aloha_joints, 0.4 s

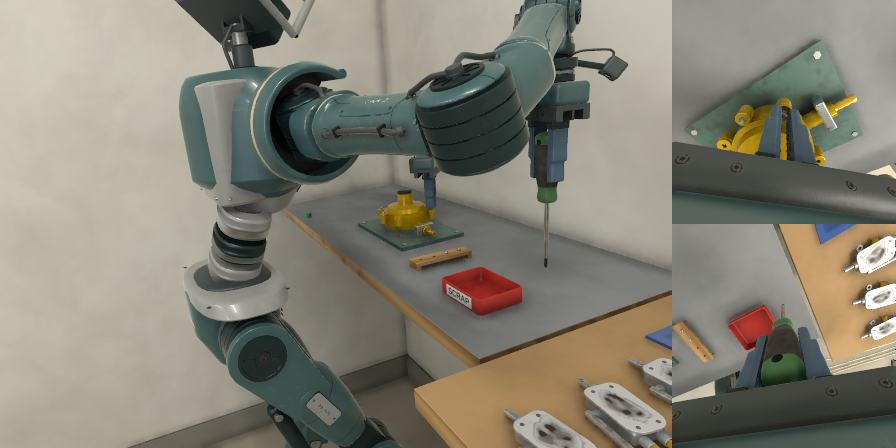R joints 109 90 -87 118 -79 111 -131, 319 -418 229, -2 -1 -100, -32 -95 2, 32. L joints 87 19 -94 91 87 -85 22, 456 28 77, 0 -1 -100, -78 -63 1, 8. Torso joints 403. Base. Camera -234 -866 380, 41 87 -29, 88 -45 -11
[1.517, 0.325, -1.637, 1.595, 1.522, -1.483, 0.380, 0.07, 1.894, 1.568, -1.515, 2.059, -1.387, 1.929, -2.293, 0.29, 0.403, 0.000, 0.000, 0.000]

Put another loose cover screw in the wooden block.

[1.547, 0.321, -1.609, 1.604, 1.551, -1.520, 0.382, 0.00, 1.894, 1.568, -1.514, 2.059, -1.386, 1.930, -2.293, 0.00, 0.403, 0.000, 0.000, 0.000]
